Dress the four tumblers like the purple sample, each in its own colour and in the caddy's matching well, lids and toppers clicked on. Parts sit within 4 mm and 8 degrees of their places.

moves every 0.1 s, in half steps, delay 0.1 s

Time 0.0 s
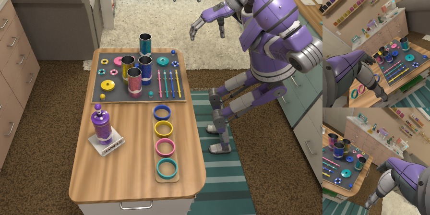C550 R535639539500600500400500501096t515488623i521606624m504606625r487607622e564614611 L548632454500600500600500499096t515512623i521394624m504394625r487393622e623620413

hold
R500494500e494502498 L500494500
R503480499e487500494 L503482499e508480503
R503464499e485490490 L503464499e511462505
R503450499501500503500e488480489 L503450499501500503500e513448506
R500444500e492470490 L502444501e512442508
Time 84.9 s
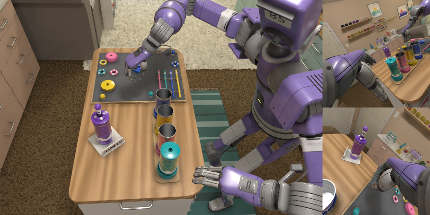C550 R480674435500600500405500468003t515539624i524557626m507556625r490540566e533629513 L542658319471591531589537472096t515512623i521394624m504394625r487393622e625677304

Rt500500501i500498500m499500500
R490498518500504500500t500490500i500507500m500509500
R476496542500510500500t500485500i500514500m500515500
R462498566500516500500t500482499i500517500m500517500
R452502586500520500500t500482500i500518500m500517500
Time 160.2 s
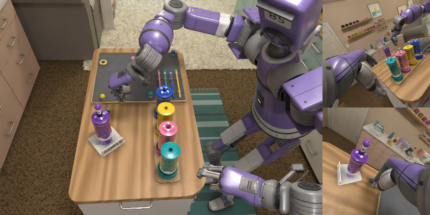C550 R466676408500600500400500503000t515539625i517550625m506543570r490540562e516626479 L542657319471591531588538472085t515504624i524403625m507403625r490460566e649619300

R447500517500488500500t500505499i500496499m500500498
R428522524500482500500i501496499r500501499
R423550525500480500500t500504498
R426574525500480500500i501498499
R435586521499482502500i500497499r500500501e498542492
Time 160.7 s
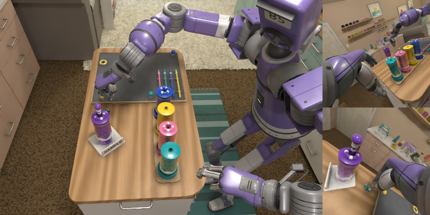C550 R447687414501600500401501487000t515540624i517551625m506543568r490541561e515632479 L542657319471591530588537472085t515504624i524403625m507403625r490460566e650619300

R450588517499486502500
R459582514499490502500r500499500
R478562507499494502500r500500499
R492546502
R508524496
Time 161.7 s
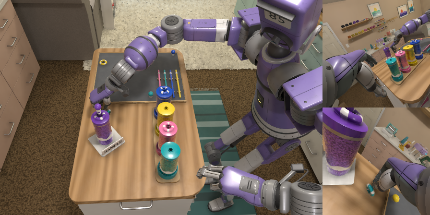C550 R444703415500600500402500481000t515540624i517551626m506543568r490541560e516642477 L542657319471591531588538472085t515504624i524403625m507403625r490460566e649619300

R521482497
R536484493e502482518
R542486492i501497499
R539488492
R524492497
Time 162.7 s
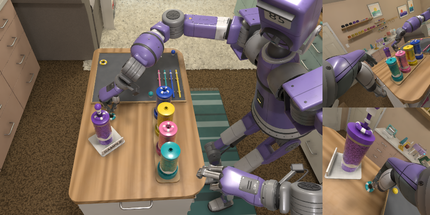C550 R453699413500600500402500481000t515540624i517552625m506543568r490541560e516638482 L542657319471591531588538472085t515504624i524403625m507403625r490460566e649619300

Rt500474503i498530503m500500503r500499502
Rt500458501i498548498m500500505r500499504
Rt501462498i500536496m500500505r500499505
Rt501475496i500522496m500500502
Rt500486496i500513496m500500501
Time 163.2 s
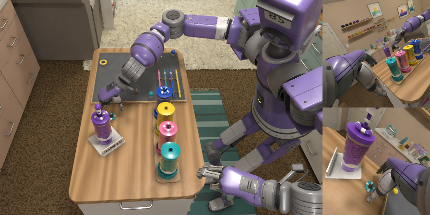C550 R453699413500600500402500481062t515494625i516598626m506543574r490540565e516639482 L542657319471591531588538472085t515504624i524403625m507403625r490460566e649619300

Rt500493498
hold
Ri500504499
hold
hold
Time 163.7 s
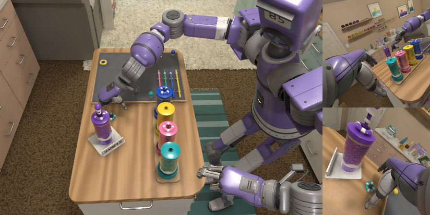C550 R453699413500600500402500481072t515487623i515605624m506543574r490540566e516639482 L542657319471591531588538472085t515504624i524403625m507403625r490460566e649619300

hold
R499492504500490500500t500511502i500496502
R496490509500480500500t500516502i500490502
R497508512500474500500t500515498i500489501
R498532513500472500500t500511493i500491500
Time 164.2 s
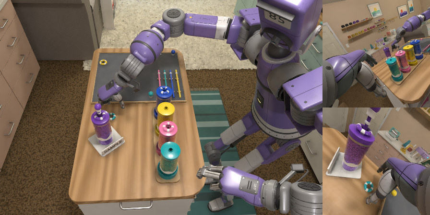C550 R453698415500600500405500469052t515502624i515595627m506543574r490540566e517638485 L542657319471591531588538472085t515504624i524403625m507403625r490460566e649619300

R498544511500478500500t500511486i500495498
R498538506500488500500t501510485i500492490
R502522501t500505491i500489483
R501508498t500502496i501491486
Rt500504498i500501503m500500499r500500499
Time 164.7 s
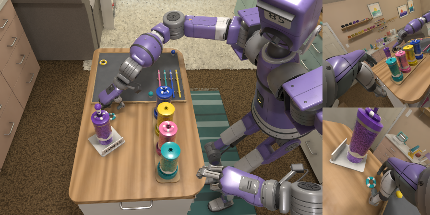C550 R452706416500600500409500459031t516515608i516579610m506543574r490540566e518642486 L542657319471591531588538472085t515504624i524403625m507403625r490460566e649619300

Rt500501499i499502501m500501500r500500501
Rt500500501i500498497r500500501
Rt499500501i500495494m500500498r500500498
Rt500500499i501499495m500499500r500500499
Rt500501499i500501500
Rt500502499i500500501m500500499r500500499
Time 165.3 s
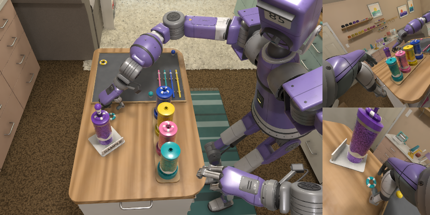C550 R452706416500600500409500459029t516517607i516579610m506543573r490540565e518642486 L542657319471591531588538472085t515504624i524403625m507403625r490460566e649619300

Rt500499500i500499499m500500501r500500501
Rt500499500
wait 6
R497518493
R495536487
R496544488
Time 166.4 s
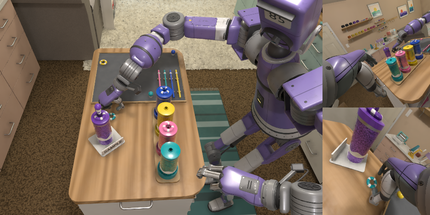C550 R452710415500600500409500459029t516516607i516577608m506543574r490540566e518644484 L542657319471591531588538472085t515504624i524403625m507403625r490460566e650619300

R498536496e498512489
R500520500
R500506500
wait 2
Rt501505499i501495500
hold
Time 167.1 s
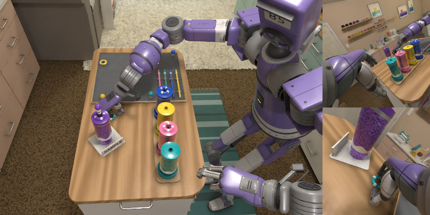C550 R452714414500600500409500459028t516517607i516576607m506543574r490540566e517646483 L542657319471591531588538472085t515504624i524403625m507403625r490460566e650619300

Rt501505500i501495500
Ri500495500
Rt500499500i500499500
Rt500501499i500498499m500500498r500500498
R500494500m500500497r500500497
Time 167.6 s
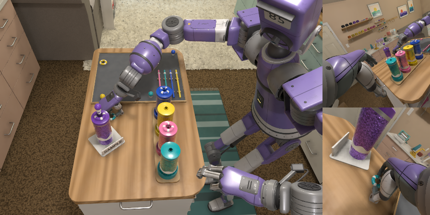C550 R452714414500600500409500459023t516520606i517572607m506543574r490540565e517646483 L542657319471591531588538472085t515504624i524403625m507403625r490460566e650619300

R500480500t500503499i500497499m500500497r500500497
R501454498m500500497r500500497
R503426495m500500497r500500497
R506404492500498500500t500502500i500496500m500500497
R509392490m500500497r500501498e501444510
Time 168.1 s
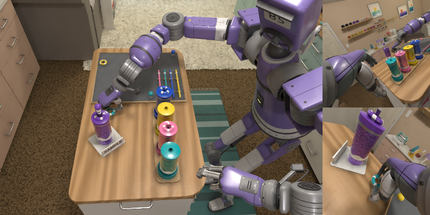C550 R452700413500600500409500459021t516522606i517572607m506543569r490540560e517640485 L542657319471591531588538472085t515504624i524403625m507403625r490460566e650619300

R509390490e499442504
R509390490501498498500e502444501
R512390486e502448497
R516386480500496500500e501448491
R528402469500494500500e500456486
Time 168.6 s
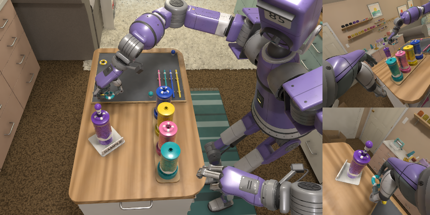C550 R456668409500600500410500457021t516521606i517571608m506543567r490541559e517625485 L542658319471591531589537472085t515504624i524403625m507403625r490460566e649619300

R541412453500492500500e500456478
R555432440500490500500e498460470
R566454427500490500500
R571476420500488500500
R576492416501486498500
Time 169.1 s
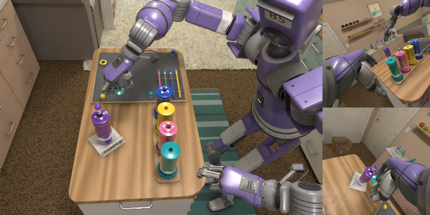C550 R471655393499600500414500449021t516521606i517571608m506543567r490541559e517617477 L542657319471591531588537472085t515504624i524403625m507403625r490460566e649619300

R575498418501486498500e496484452
R574502419500488500500
R576508419498488499500
R578516417498486499500
R575524421500486500500
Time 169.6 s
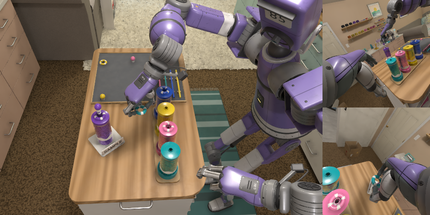C550 R491656372500600500420500439021t516521606i517571608m506543567r490541559e516615462 L542657319471591531588537472085t515504624i524403625m507403625r490460566e649619300

R571532423500488500500e502504436
R568538428498488499500e504506437
R565542433498488499500
R552538448500492500500
R537528462500494500500
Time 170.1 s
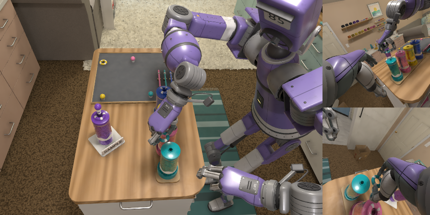C550 R508666354500600500427500432021t516521606i517571608m506543567r490541559e517617446 L542657318471591531588538472085t515504624i524403625m507403625r490460566e650619300

R519518479
hold
R501502498
hold
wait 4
R503516502
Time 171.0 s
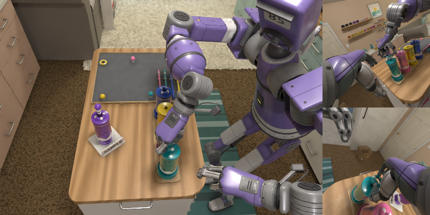C550 R511668351500600500428500431021t516521606i517571608m506543567r490541559e517619443 L542657319471591531588538472085t515504624i524403625m507403625r490460566e650619300

R507530504
R507534504
R503524502
hold
hold
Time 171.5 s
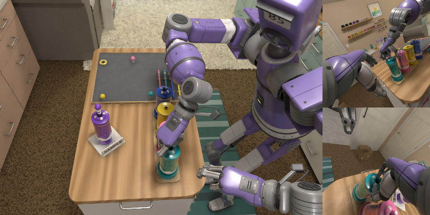C550 R512675352500600500428500431021t516521606i517571608m506543567r490541559e516622444 L542657319471591531588538472085t515504624i524403625m507403625r490460566e649619300

R500500500
hold
Ri501497499m500501499
Rt500501500i500499500m500501500
Rt500499500i500501500m500499500
Rt500498500i500501500m500499501
Rt500498500i500502500
Rt498497500i499502500
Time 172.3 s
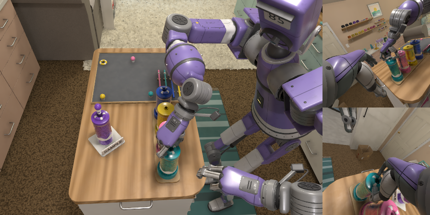C550 R512675352500600500428500431024t516520607i517573608m506543567r490541559e516622444 L542657319471591531588538472085t515504624i524403625m507403625r490460566e650619300

Rt499496500i499504499
Rt500497500m500500503r500499503
Rt501499500m500500505r500499505
Ri500501500m500501505r500499505
R500496500m500501504
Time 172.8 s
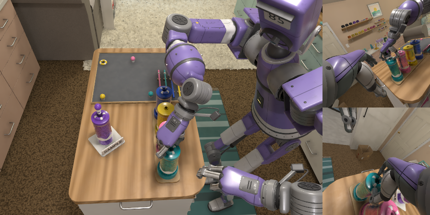C550 R512675352500600500428500431029t516516607i516577607m506543572r490540564e516622444 L542657319471591531588538472085t515504624i524403625m507403625r490460566e650619300

R500476500r500500502
R497456505500502500500e504472505
R475458526499512502500e500472524
R451472554496524502500e495482547
R435492575494532501500e491496559
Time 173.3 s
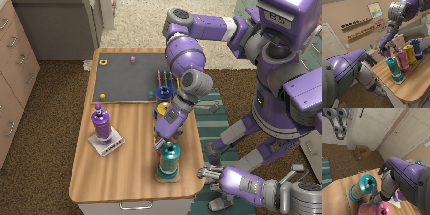C550 R507667357499600499422499437029t516516607i516577607m506544574r490540566e516617449 L542657318471591531588538472085t515504624i524403625m507403625r490460566e650619300

R427502586496536499500e492502569
R428508589497538501500e495504569
R432514587496536502500e497510565
R432518590496536502500e500512565
R434520591496536502500e502514564
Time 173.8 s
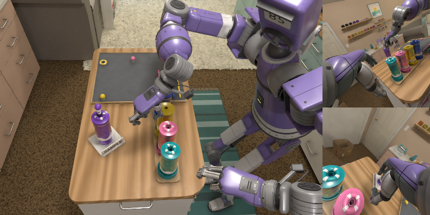C550 R486669382497600494405495469029t516516607i516577607m506544574r490540566e515619467 L542657318471591531588538472085t515504624i524403625m507403625r490460566e650619300

R437522590496536502500e505516561
R439526591496536499500e507516558
R440522592496536499500
R441524595496538502500
R444524597496538502500
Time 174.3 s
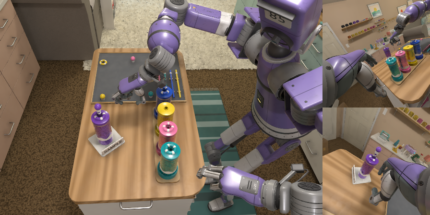C550 R472675404495600492400494499029t516516607i516577607m506544574r490540566e517624482 L542657319471591531588538472085t515504624i524403625m507403625r490460566e649619300

R444522597496536502500e514514548
R447522597496536502500e514510543
R448522598496536502500e513512538
R453524598497536501500e515516539
R455524600496538502500e514516533
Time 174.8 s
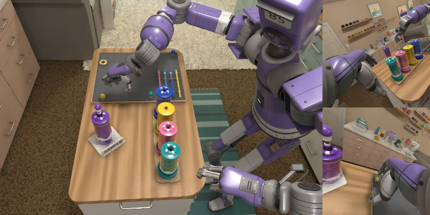C550 R458681430490599490405494532029t516516607i516577607m506544574r490540566e521628494 L542657319471591531588538472085t515504624i524403625m507403625r490460566e649619300

R456524598496538502500e513516528
R457524599496536502500e512514525
R459524600496538502500e512512522
R461526601494538501500e509514518
R463528598494538501500e507514512
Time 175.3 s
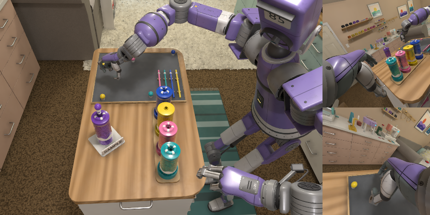C550 R446688456486598490422495562029t516516607i516577607m506544574r490540566e524632501 L542657319471591531588538472085t515504624i524403625m507403625r490460566e650619300

R463532601496538502500
R467532596496538502500
R470534595496538502500
R472536595496538502500
R474538596496538502500e493516488
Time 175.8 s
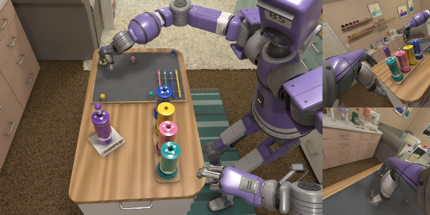C550 R437697482481598491448498586029t516516607i516577607m506544574r490540566e525637502 L542657319471591531588538472085t515504624i524403625m507403625r490460566e649619300

R475536587496536502500
R479530578496532502500
R485524558499524502500
R491516538500516500500
R495508518
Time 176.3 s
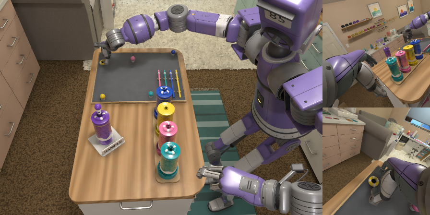C550 R433704500479598494472500596029t516516607i516577607m506544574r490540566e522641497 L542657319471591531588537472085t515504624i524403625m507403625r490460566e649619300

hold
hold
hold
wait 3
R493518503
R487534505
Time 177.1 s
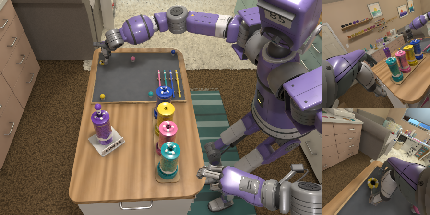C550 R432704501479598494472500596029t516516607i516577607m506544574r490540566e522642495 L542657319471591531588538472085t515504624i524403625m507403625r490460566e649619300

R488540504
R494534501
R500522500
hold
hold
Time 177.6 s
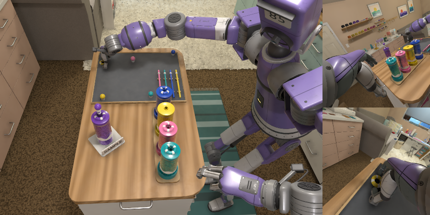C550 R430712502479598494472500596029t516517607i516577607m506544574r490540566e521647491 L542657318471591531588538472085t515504624i524403625m507403625r490460566e649619300

hold
Rt500502500i500497500
Rt500505500i500495500
hold
Rt500505500i500495500
Ri500495500
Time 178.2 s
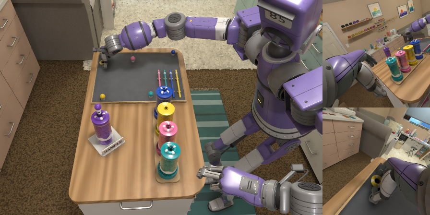C550 R430712502479598494472500596023t517521606i517572608m506544574r490540566e521647491 L542657318471591531588538472085t515504624i524403625m507403625r490460566e649619300

Rt500499500i500499500
Rt499500499i500499499m500500499r500500499
Rt499501499i500498499m500500497r500500497
R500498500t500503499
R500486500t500503500i500497500m500500497r500500497
R499472497499498502500m500500497r500500497
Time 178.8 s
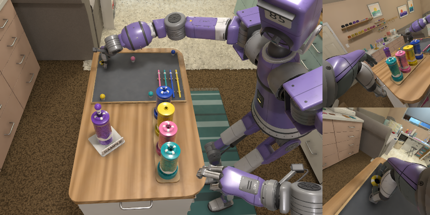C550 R431712502479598494472500596021t517521606i517571607m506544571r490540563e521646492 L542657319471591531588537472085t515504624i524403625m507403625r490460566e649619300

R502460479499488502500t500501500m500500497r500501498
R507454461500476500500e509466537
R509452443500468500500
R513458438500464500500t500502500i501497499
R514458432500462500500
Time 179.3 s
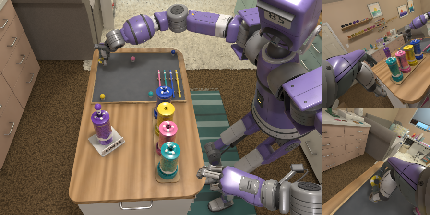C550 R432701493480597490455500589021t517522606i517570608m506544568r490541561e524639500 L542657319471591531588538472085t515504624i524403625m507403625r490460566e650619300

R518464435498462499500
R520466431498460499500
R521468432500462500500
R524468429500462500500e508480513
R526470429498462499500
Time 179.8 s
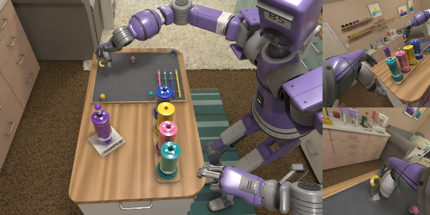C550 R438691473485597484425499566020t517522607i517570608m506544568r490541561e527634506 L542657319471591531588538472085t515504624i524403625m507403625r490460566e650619300

R528470430498464499500
R534472429498462499500
R536470428500462500500
R538472429500462500500e504484505
R540472426498462499500
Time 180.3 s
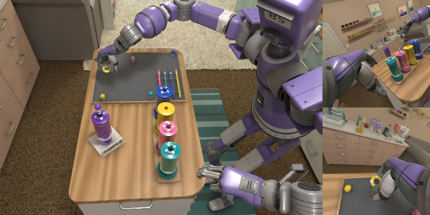C550 R447683453491597479407499536020t517522607i517570608m506544568r490541561e529631508 L542657319471591531588537472085t515504624i524403625m507403625r490460566e649619300

R541472429498462499500
R545474429500462500500
R547476430500462500500
R550476433498462499500
R553478432499462497500e496486492
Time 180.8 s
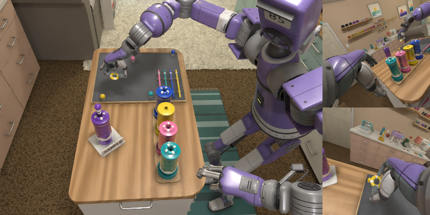C550 R458677437498597478400499506020t517522607i517570608m506544568r490541561e528629508 L542657319471591531588537472085t515504624i524403625m507403625r490460566e649619300

R555480433500462500500e496484492
R556482434500462500500
R561484438498462499500
R563482439498462499500
R565484440500462500500
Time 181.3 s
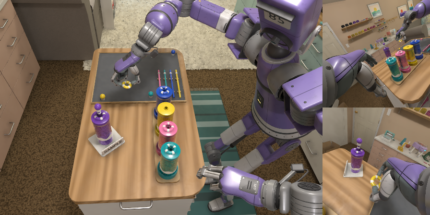C550 R474672420506597478404500472020t517522607i517570608m506544568r490541561e527627505 L542657319471591531588538472085t515504624i524403625m507403625r490460566e649619300

R566486441501462498500t501503499i500498500
R567488444501462498500e491488484
R567490447498462499500
R568494449498462499500
R570496453498464499500
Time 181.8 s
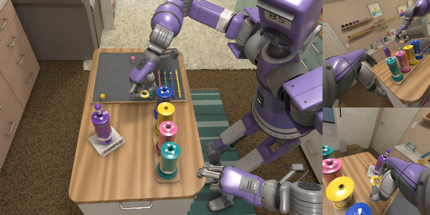C550 R492669405513597482420500441020t517522607i517570608m506544568r490541561e524625501 L542657319471591531588537472085t515504624i524403625m507403625r490460566e649619300

R567496458500466500500
R562498462500468500500
R548500472500474500500
R531502482498484499500
R516500491499492497500
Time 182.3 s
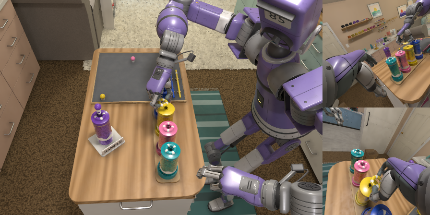C550 R508668395517598486440500420020t517522607i517570608m506544568r490541561e522625496 L542657318471591531588537472085t515504624i524403625m507403625r490460566e649619300

hold
R500500500
hold
hold
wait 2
R501514503e502498504
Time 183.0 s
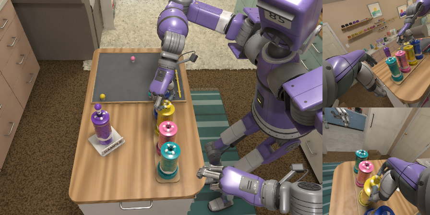C550 R509668395519597487441500420020t517522607i517570608m506544568r490541561e522625496 L542657319471591531588538472085t515504624i524403625m507403625r490460566e649619300

R501528506
R501532506
R501526503
R500514500
hold
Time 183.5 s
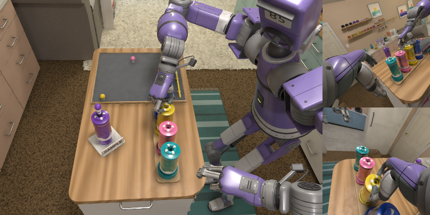C550 R509674396518597486440500420020t518522607i517571608m506544568r490541561e522627497 L542657319471591531588538472085t515504624i524403625m507403625r490460566e649619300

hold
R500502500t500501500i500498500
R500500500t500500501i500499500
Rt500499500i500501500
R500496500t500498500i500502500
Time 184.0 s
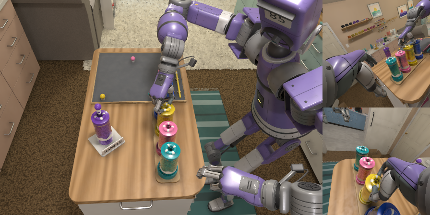C550 R509674396519597487440500420021t518522607i517571609m506544568r490541561e522627497 L542657319471591531588537472085t515504624i524403625m507403625r490460566e649619300

R500472500t500497500i500502500
R501446498t500497500i500503500
R501436498t499496500i499505499m500500503r500500503
R500440500m500500505r500499504
R500460500m500500505r500499504
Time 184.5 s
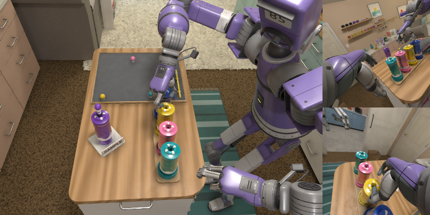C550 R509662395518597487440500420029t517517607i516577608m506544571r490541563e523622497 L542657319471591531588538472085t515504624i524403625m507403625r490460566e649619300

hold
Rt499500500
Rm500500501r500500501
hold
Rt500498504i499503506
Rt503491512i498511514
Rt500482516i499521515
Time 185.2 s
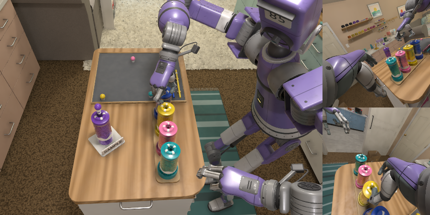C550 R509660395519597487441500420032t516515609i515580612m506544574r490540566e523622496 L542657319471591531588538472085t515504624i524403625m507403625r490460566e649619300

Rt497476511i500522508
Rt499482504i501513502
Rt499490500i501505500
Ri501501500
hold
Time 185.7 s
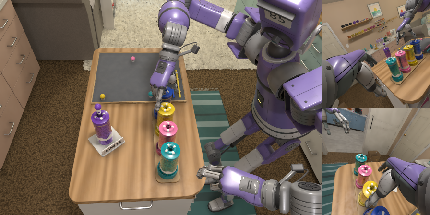C550 R509660395519597487440500420071t516488623i515605624m506544574r490540566e523622496 L542657319471591531588538472085t515504624i524403625m507403625r490460566e649619300

R499500504t500503501i500498501
R498498528497508498500t500509501i500493501e516498530
R498496557494516494500t500514501i500489501e533500558
R499498584491524489500t500512500i500488500
R498504600490530486500t500511500i500487500
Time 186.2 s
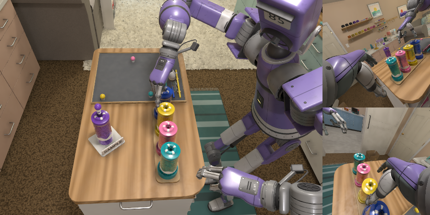C550 R509660403520596482435500424055t515500625i515595625m506544574r490540566e529622507 L542657318471591531588538472085t515504624i524403625m507403625r490460566e650619300

R497516609490532483500t500512500i500487500
R496522606488530485500t500514500i500486500
R495530608488532485500t500512500i500488500
R494538605490530486500t500510500i500488500
R494544605490530486500t500509500i500489500
